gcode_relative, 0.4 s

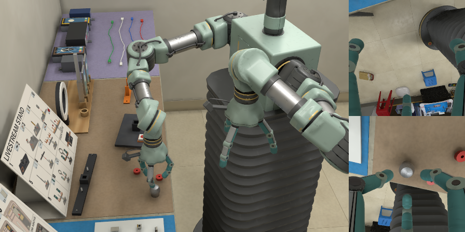R 459 70 884, 0 0 -100, -51 -86 1, 52, tips 0 -34 146, 29 17 147, -29 17 146. L 304 350 1188, 0 0 -100, 0 -100 0, 142, tips 0 82 147, 71 -41 147, -71 -41 147. Base. Camera 783 1168 1959, -28 -76 -59, -94 35 -1

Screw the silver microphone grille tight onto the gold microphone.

T1 G91 G1 X0.9 Y1.0 Z-11.9 A0.2 B-0.4 C0.0 S51.6
